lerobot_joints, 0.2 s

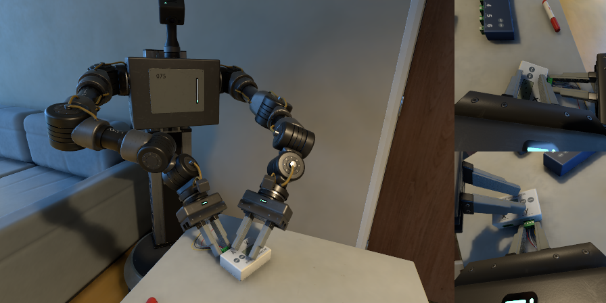R joints 77 17 -95 81 -35 -38 -68, 710 -43 20, 70 27 -66, 36 -93 0, 19. L joints 77 2 -73 30 -50 10 -131, 760 -7 45, 34 -65 -68, -89 -46 0, 34. Torso joints 660. Camera 1176 -238 428, -87 38 -33, 39 92 3
{"right_j1.pos": 76.8, "right_j2.pos": 17.4, "right_j3.pos": -95.0, "right_j4.pos": 80.8, "right_j5.pos": -34.6, "right_j6.pos": -38.1, "right_j7.pos": -67.9, "right_grip.pos": 18, "left_j1.pos": 76.6, "left_j2.pos": 2.3, "left_j3.pos": -73.0, "left_j4.pos": 30.3, "left_j5.pos": -49.8, "left_j6.pos": 10.0, "left_j7.pos": -130.8, "left_grip.pos": 31, "t1.pos": 660.0}

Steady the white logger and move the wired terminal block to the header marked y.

{"right_j1.pos": 76.7, "right_j2.pos": 16.9, "right_j3.pos": -94.9, "right_j4.pos": 79.2, "right_j5.pos": -34.4, "right_j6.pos": -36.8, "right_j7.pos": -68.3, "right_grip.pos": 31, "left_j1.pos": 77.0, "left_j2.pos": -1.4, "left_j3.pos": -77.1, "left_j4.pos": 22.2, "left_j5.pos": -49.6, "left_j6.pos": 14.1, "left_j7.pos": -132.1, "left_grip.pos": 31, "t1.pos": 658.8}
